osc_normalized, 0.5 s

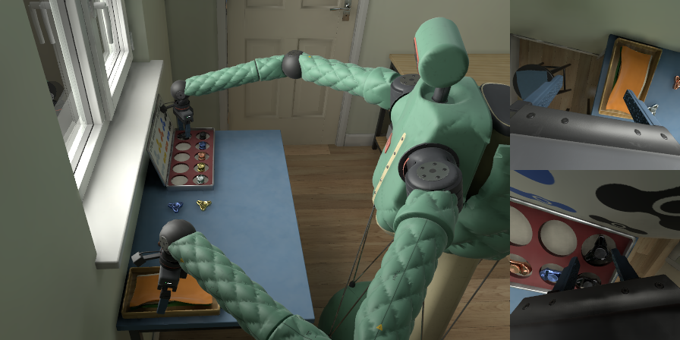R 967 -496 51, 0 0 -100, 67 -75 0, 58. L 748 475 213, 26 5 -97, 20 -98 0, 110. Base. Camera 427 1175 1217, 10 -77 -63, -99 -14 2

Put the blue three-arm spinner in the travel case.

[-0.108, 0.403, 0.145, -0.005, -0.001, -0.078, -0.05, 0.000, 0.000, 0.000, 0.000, 0.000, 0.000, -1.00, 0.000, 0.000, 0.000]
